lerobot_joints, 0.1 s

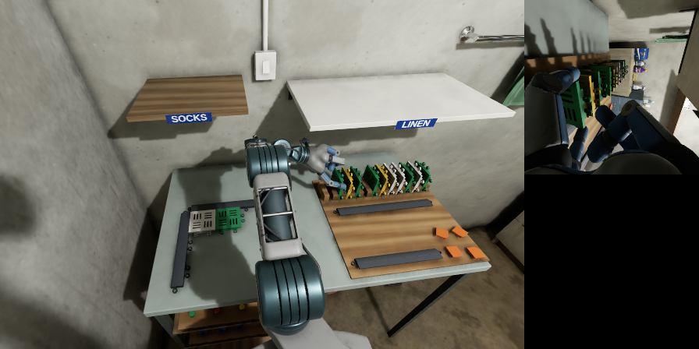R joints -27 27 62 65 79 17 84, 650 -243 967, -3 -94 -34, -72 -22 66, 43, tips 0 -79 158, -23 0 96, 0 -16 125, -77 0 160. Torso joints 561. Base. Camera 23 151 1539, 73 -11 -67, -15 -99 0
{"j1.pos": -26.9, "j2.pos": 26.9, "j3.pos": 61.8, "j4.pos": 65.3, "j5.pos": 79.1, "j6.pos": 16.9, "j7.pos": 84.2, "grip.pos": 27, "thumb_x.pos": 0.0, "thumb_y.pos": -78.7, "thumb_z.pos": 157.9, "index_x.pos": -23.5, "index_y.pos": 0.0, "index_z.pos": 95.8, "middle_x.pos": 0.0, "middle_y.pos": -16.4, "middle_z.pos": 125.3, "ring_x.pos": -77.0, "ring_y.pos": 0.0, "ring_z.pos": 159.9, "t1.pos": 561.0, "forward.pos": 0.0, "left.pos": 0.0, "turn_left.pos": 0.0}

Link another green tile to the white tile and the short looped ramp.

{"j1.pos": -26.9, "j2.pos": 26.9, "j3.pos": 61.8, "j4.pos": 65.3, "j5.pos": 79.1, "j6.pos": 16.9, "j7.pos": 84.2, "grip.pos": 16, "thumb_x.pos": 0.0, "thumb_y.pos": -72.7, "thumb_z.pos": 157.0, "index_x.pos": -23.2, "index_y.pos": 0.0, "index_z.pos": 97.9, "middle_x.pos": 0.0, "middle_y.pos": -19.6, "middle_z.pos": 120.8, "ring_x.pos": -66.0, "ring_y.pos": 0.0, "ring_z.pos": 160.9, "t1.pos": 561.0, "forward.pos": 0.2, "left.pos": 0.0, "turn_left.pos": 0.0}
